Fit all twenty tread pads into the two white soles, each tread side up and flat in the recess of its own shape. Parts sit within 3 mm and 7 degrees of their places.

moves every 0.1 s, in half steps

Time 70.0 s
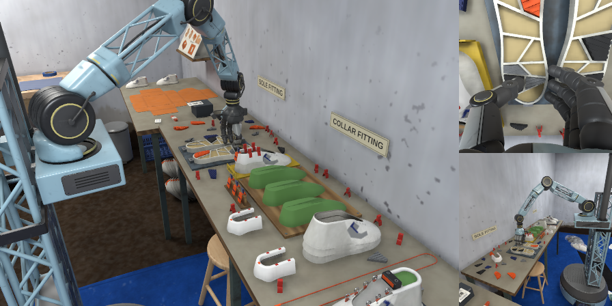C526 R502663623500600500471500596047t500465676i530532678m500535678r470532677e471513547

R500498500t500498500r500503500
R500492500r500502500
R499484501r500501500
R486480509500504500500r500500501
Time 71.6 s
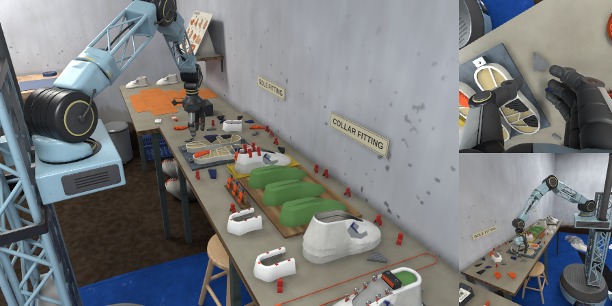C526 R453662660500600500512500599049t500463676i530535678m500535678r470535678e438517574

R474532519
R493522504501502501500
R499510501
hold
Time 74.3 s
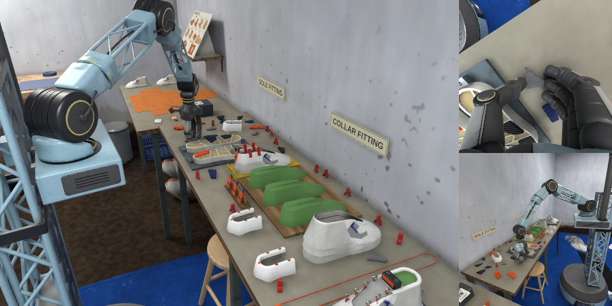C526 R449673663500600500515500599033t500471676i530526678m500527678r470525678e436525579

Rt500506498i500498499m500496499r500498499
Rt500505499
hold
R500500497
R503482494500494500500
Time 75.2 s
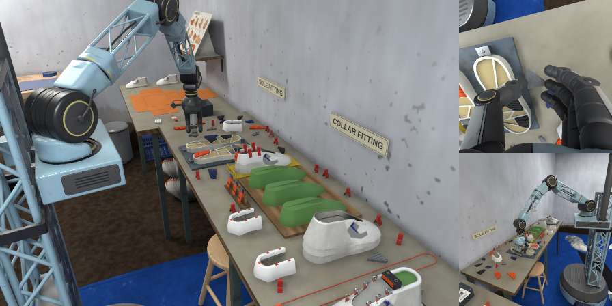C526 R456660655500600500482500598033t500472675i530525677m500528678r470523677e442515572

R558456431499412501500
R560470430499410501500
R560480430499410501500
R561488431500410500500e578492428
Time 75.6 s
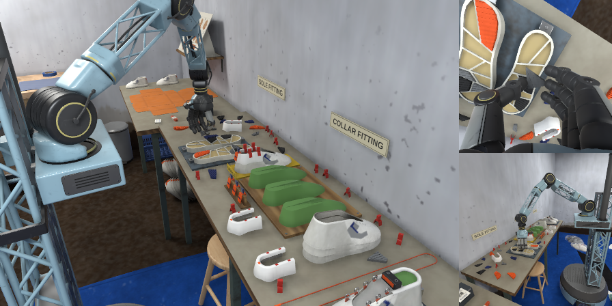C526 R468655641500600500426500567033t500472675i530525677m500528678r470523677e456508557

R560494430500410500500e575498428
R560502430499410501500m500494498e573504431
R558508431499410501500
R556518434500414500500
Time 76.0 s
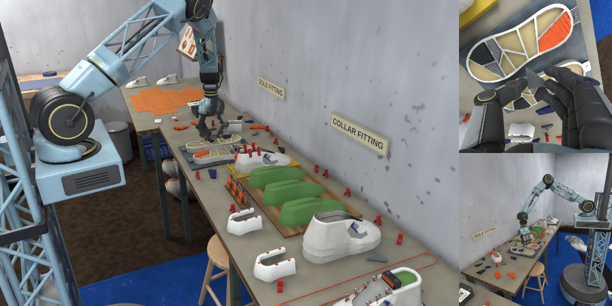C526 R481655626500600500400500508032t500472675i530525677m500528678r470523677e471509542

R553522440500422500500
R539526455500442500500
R524528471500462500500
R511520485500482500500
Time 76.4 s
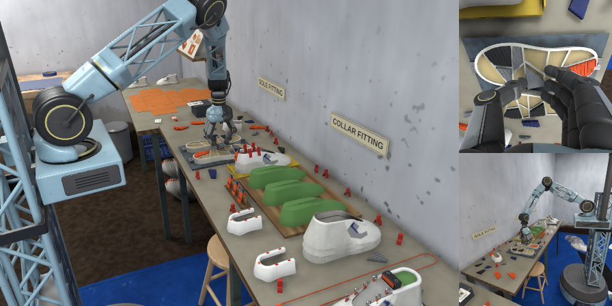C526 R488661618500600500405500470032t500472675i530525677m500528678r470523677e481512533

R504510496
hold
hold
hold
hold
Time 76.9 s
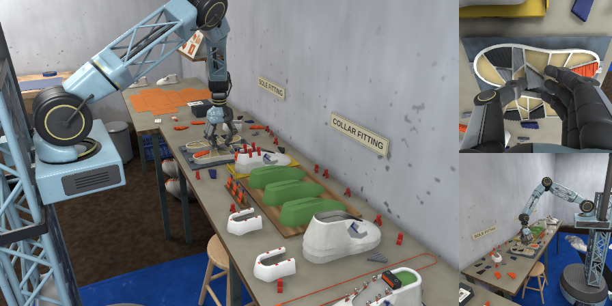C526 R488661618500600500405500470032t500472675i530525677m500528678r470523677e481513533

R500506500
R501514499
R501516499
R503510500
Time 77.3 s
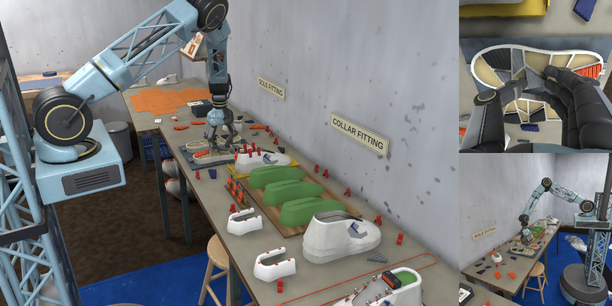C526 R488664618500600500405500470032t500472675i530525677m500528678r470523677e482515534

R500504500
R499502501t500503499m500496499
Rt500501500m500498500
R500500500t500499500m500501500
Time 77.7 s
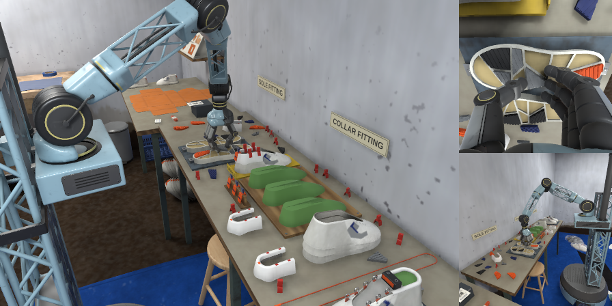C526 R488665618500600500405500470033t500472676i530525677m500529678r470523677e482515534

Ri500501500r500501500
Rt500499500i500502500m500501500r500502500
Rt500499500m500501500
Rt500497500i500504500m500503500r500504500
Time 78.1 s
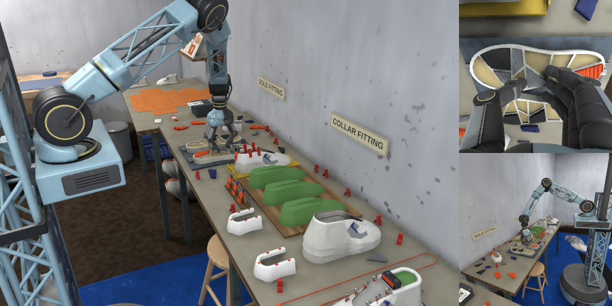C526 R488665618500600500405500470036t500471676i530526677m500530678r470525677e482515534

Rt500495500i500505500r500506500
Ri500505501r500506501
Rr500505501
R500498500t500498500i500502501
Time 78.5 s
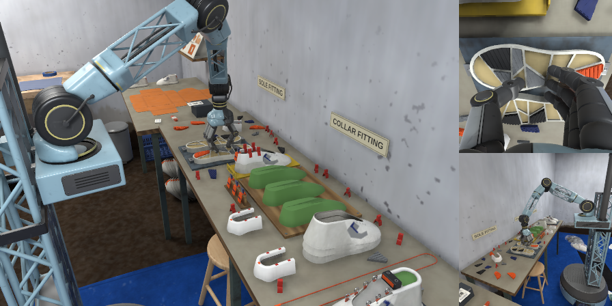C526 R488665618500600500405500470043t500466676i530531678m500533678r470531678e482515534

R500490500
R501480499r500501500
R504466493500502500500
R509452484500508500500t500498500i500502500m500502500r500502500
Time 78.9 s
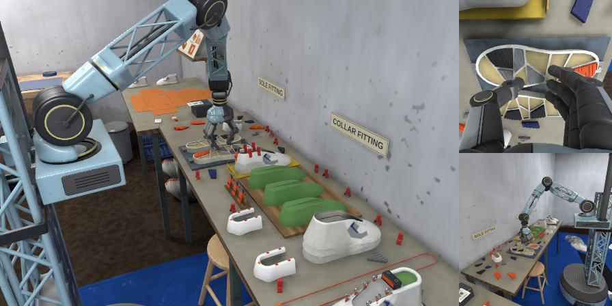C526 R489659617500600500404500471044t500465676i530532678m500533678r470532678e481513533

R526438461500522500500t500495500i500506500m500505500r500506500
R542430435500538500500t500492500i500509500m500508500r500509500
R556434413499550501500t500490500i500510500m500509500r500509500
R563444403499556501500t500493500
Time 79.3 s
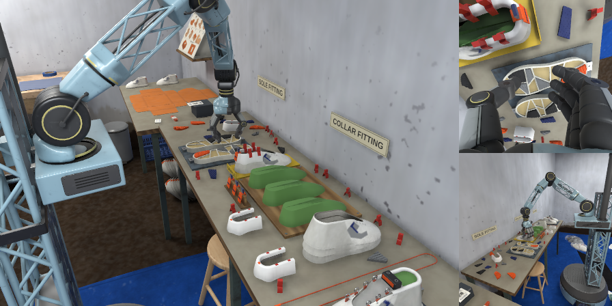C526 R498646603500600500400500499060t500457676i530541678m500541678r470541678e479500521

R569456397499560501500
R570462393500562500500i500501500r500502500
R571466391500564500500
R571470391499564501500
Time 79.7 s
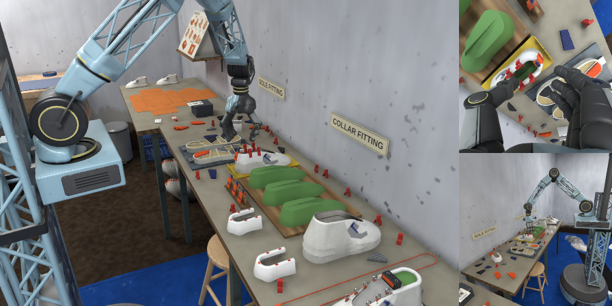C526 R512638581500600501410500544065t500455676i530543678m500543678r470543678e476490507

R571474391499564501500
R570478390499564501500
R570478390497562500500
R571480391497564500500
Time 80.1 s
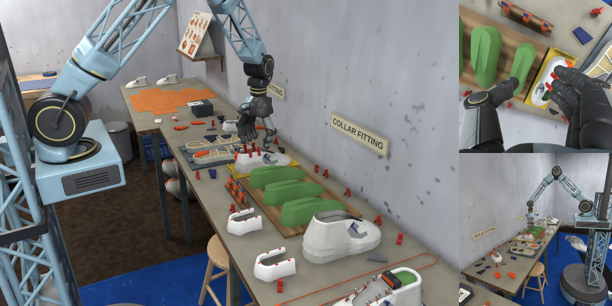C526 R527633558500600500439500579065t500455676i530543678m500543678r470543678e473484495

R571482391499564499500
R571486389500564500500e500492453
R571486389500564500500e504498455
R574488388500564500500
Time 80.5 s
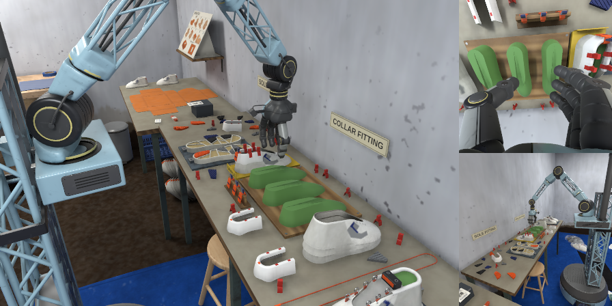C526 R540631537500600501476499597065t500455676i530543678m500543678r470543678e473482486

R573488393499564499500
R571490391497564500500
R573490390497564500500
R572492387500564500500
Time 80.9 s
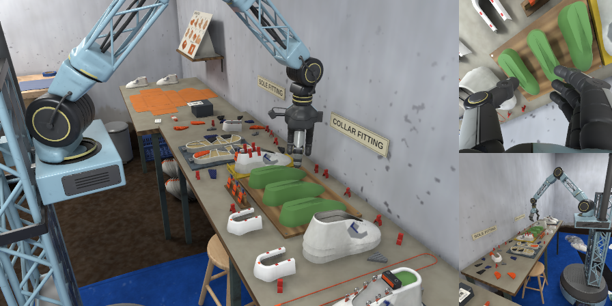C526 R557628511500600500528500596065t500455676i530543678m500543678r470543678e475483479

R571494389500564500500
R571498389499564499500
R573500390499564499500
R573502390499564499500
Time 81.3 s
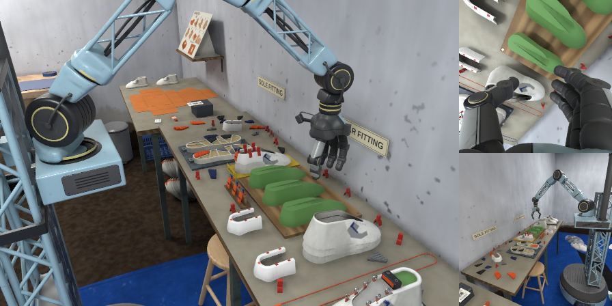C526 R572627488500600500569500573065t500455676i530543678m500543678r470543678e480488474

R571504389499566499500
R573508390499564499500
R571514391499564499500
R570524390500564500500
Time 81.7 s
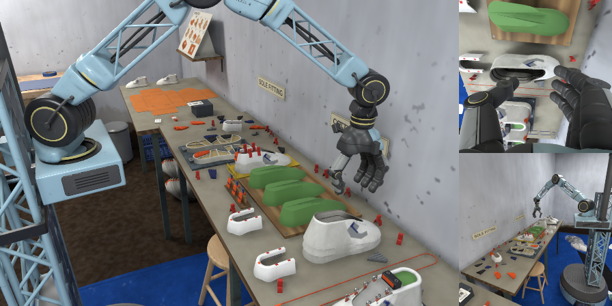C526 R587630465499600500594501533065t500455676i530543678m500543678r470543678e488497468

R567540396500560500500
R563558403499554499500
R550584423499544499500
R533606446499532499500
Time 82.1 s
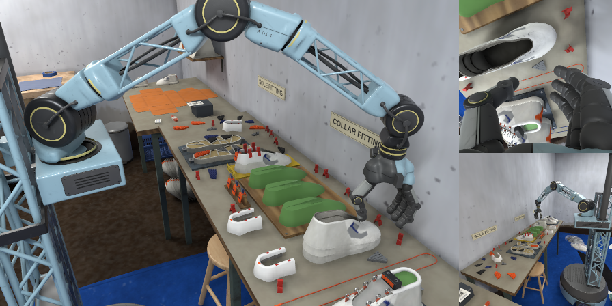C526 R598643446499600501600501497065t500455676i530543678m500543678r470543678e499514462

R519618471500518497500
R510614490
R501590499498502496500
R499560501
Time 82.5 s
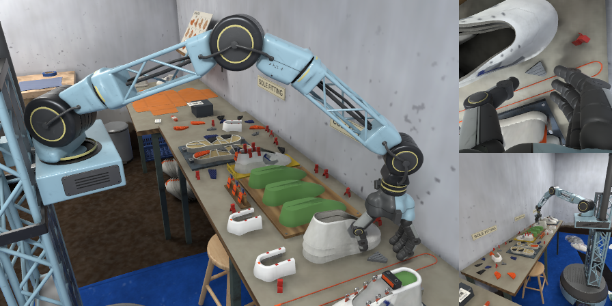C526 R600664443500600500600500490065t500455676i530543678m500543678r470543678e506530460

R497528503499498499500
hold
hold
hold
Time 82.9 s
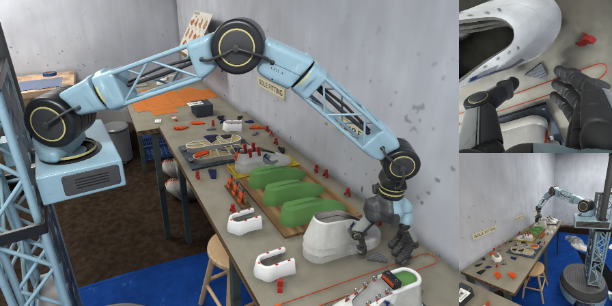C526 R600667444500600500600500491065t500455676i530543678m500543678r470543678e506532460

hold
R500502500
R500504500
hold
hold
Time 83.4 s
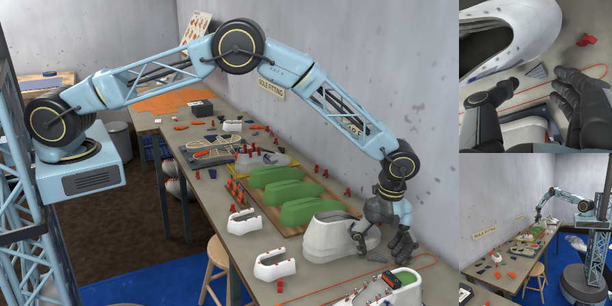C526 R600667444500600500600500492065t500455676i530543678m500543678r470543678e507532460

hold
R500512503
R499524507500498500500
R499528507
R500522503
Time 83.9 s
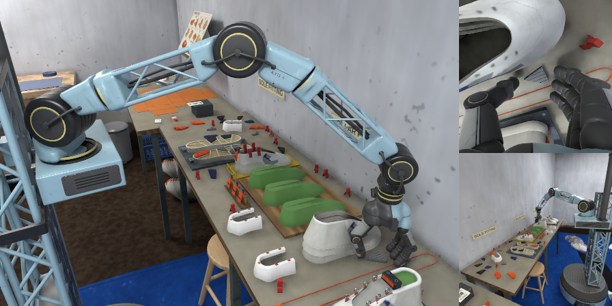C526 R600671445500600500600500493065t500455676i530543678m500543678r470543678e507534461

R500514500
R500510500
hold
hold
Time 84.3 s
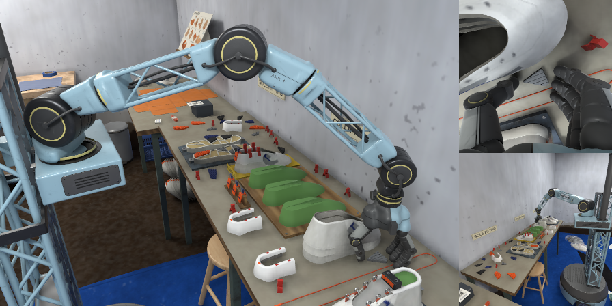C526 R600673445501600500600499492064t500455676i530543678m500543678r470543678e508535461

Ri500501500
Rt500502500i500499500m500499500r500499500
Rt500505500i500495500m500495500r500495500
Rt500509500i500491500m500491500r500491500
Rt500501500i500499500m500499500r500499500
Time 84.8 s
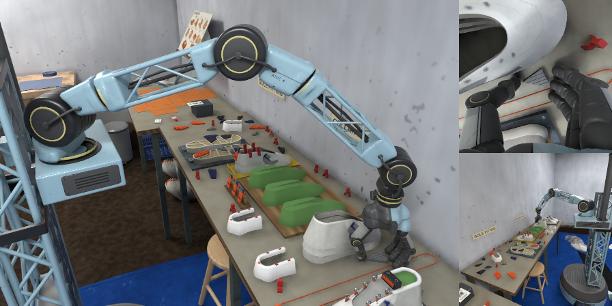C526 R600673445501600500600499492056t500459676i530538678m500538678r470538678e508535461

Rt500504500i500498500m500498500r500499500
Rt500507499i500497500m500497500r500497500
Rr500497500
Rm500496500r500497500
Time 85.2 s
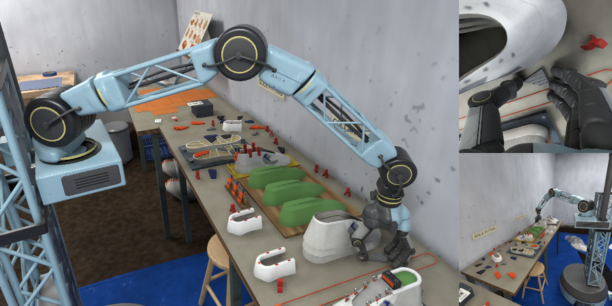C526 R600673445501600500600499492051t500463675i530536678m500538678r470536678e508535461

Rt500505499i500497499m500495499r500497499
Rm500494499
Ri500498500m500495500r500498500
R497500500
R497480500
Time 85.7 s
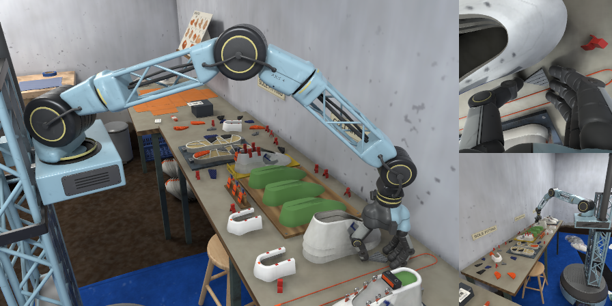C526 R600672445500600500600500492051t500464675i530534678m500538678r470534678e508535461

R497454500i500499500m500493499r500499500
R499416501t500504500i500499500
R497392506500502500500r500499500
R493376513500504500500i500499500m500493499
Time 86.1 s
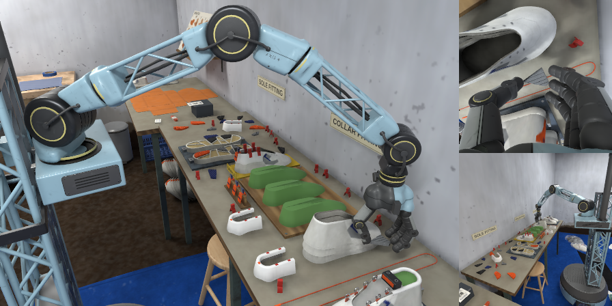C526 R600655445501600500600499491050t500464676i530533678m500538678r470533678e504525462

R487374523501506501500t500505499i500499500r500499500
R473380543500512503500r500499500
R460396564499518501500
R446422587499524501500
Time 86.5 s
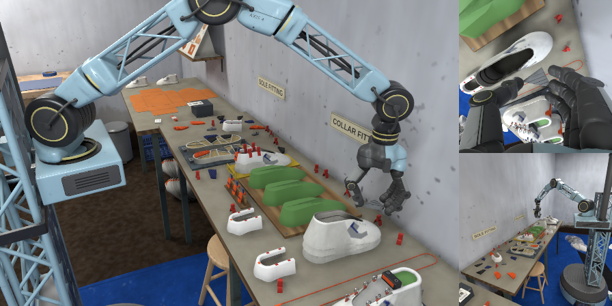C526 R593631455501600500598499482050t500464676i530532678m500538678r470532678e495507468

R437446603501528501500
R432468609501530501500
R429480611500530503500
R429490614500530503500
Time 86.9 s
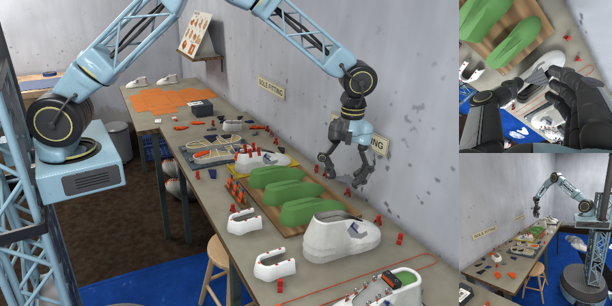C526 R579625478501600500592500461050t500464676i530532678m500538678r470532678e484493482

R432496614499530501500
R430500613499530501500
R428504613500532500500
R428508613501532501500
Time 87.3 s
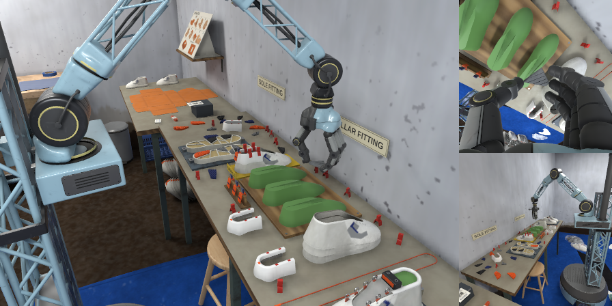C526 R565625502501600500581499441050t500464676i530532678m500538678r470532678e474485497

R429510611501530501500e461480557
R430510613500530503500
R430512613499530501500
R430512613500530500500
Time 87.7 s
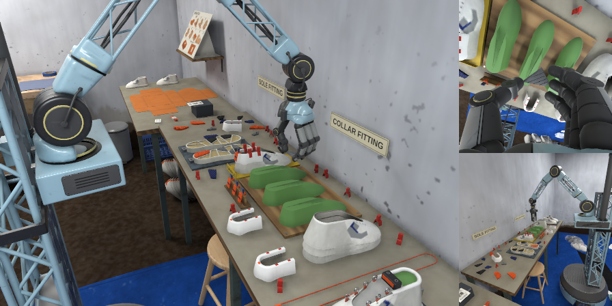C526 R550628526500600500566499425050t500464676i530532678m500538678r470532678e466482510

R430514613500530500500
R430516610501532501500
R432518611501530501500
R430518613500530500500
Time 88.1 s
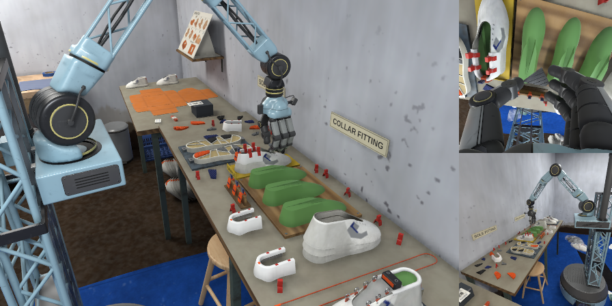C526 R536631549500600500547500412050t500464676i530532678m500538678r470532678e457481523

R429516611500530500500
R429518611500530500500
R432520611500530500500
R432520611500530500500
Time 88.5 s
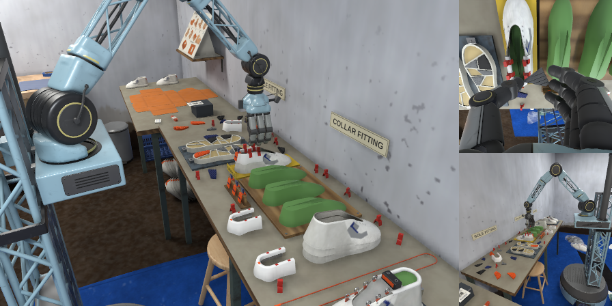C526 R521635573500600500527500404050t500464676i530532678m500538678r470532678e447484538

R430520613500530500500
R432520611500530500500
R432520611501530501500
R430524610501532501500
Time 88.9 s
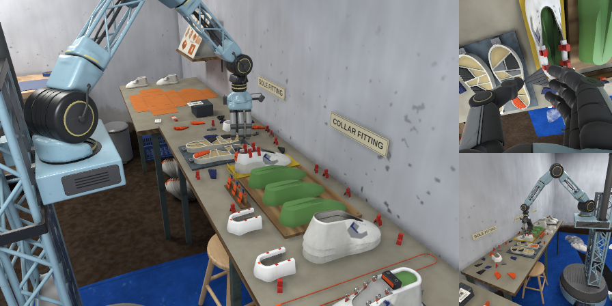C526 R507639596500600500505500400050t500464676i530532678m500538678r470532678e437489552

R432524609501530499500
R430526610501530499500
R432528611500530500500
R433532610500530500500
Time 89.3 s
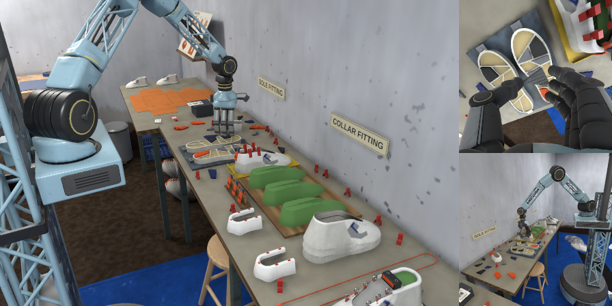C526 R493645619500600499482499402050t500464676i530532678m500538678r470532678e426497566

R434538606500528500500
R441550595501526499500
R452560578503522500500
R471560546503514500500
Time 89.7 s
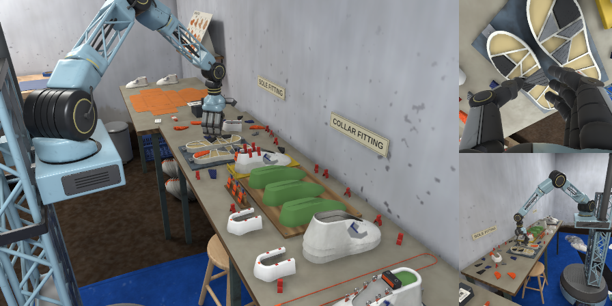C526 R481656638500600500465500406050t500464676i530532678m500538678r470532678e417510578

R488548519t500505499i500499500m500492499
R499530501
R501512499
R501504499
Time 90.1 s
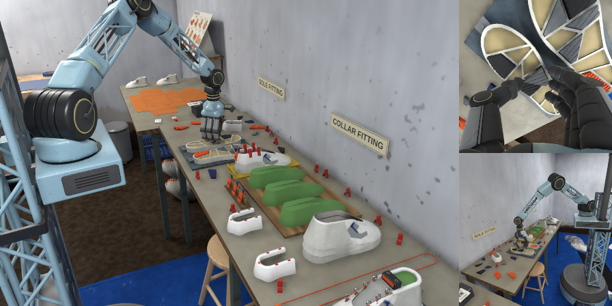C526 R480662639500600500464500407050t500464676i530531678m500537679r470532678e417515581

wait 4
R501498499
hold
hold
hold
R499506499500502500500
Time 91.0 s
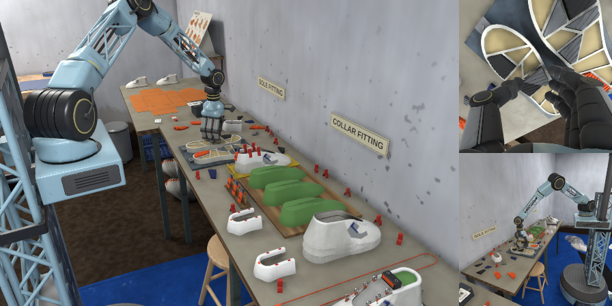C526 R481662639500600500464500407050t500464676i530531678m500537679r470532678e417515581

R499512499
R499514499500502500500
R500510500
hold
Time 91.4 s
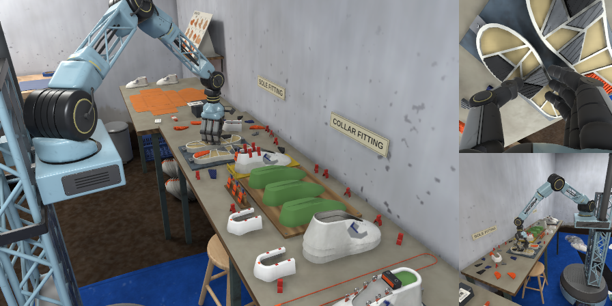C526 R480664639500600500463500407050t500464676i530531678m500537679r470532678e417516581

R501502499t500504500m500494499
Rt500501500m500498500
Rt500499500m500501500
Ri500501500r500501500
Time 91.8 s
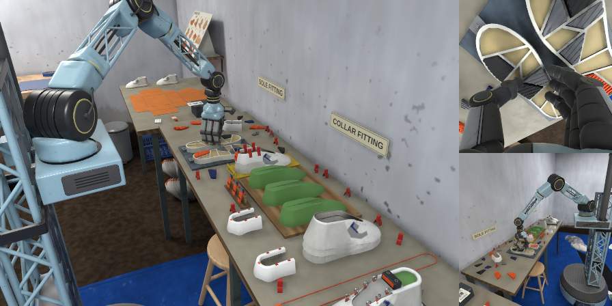C526 R480664639500600500463500407052t500463676i530531678m500539679r470532678e418516581

Rt500499500i500502500m500501500r500502500
Rt500499500m500501500
Rt500497500i500504500m500503500r500504500
Rt500493499i500508500m500505499r500507500
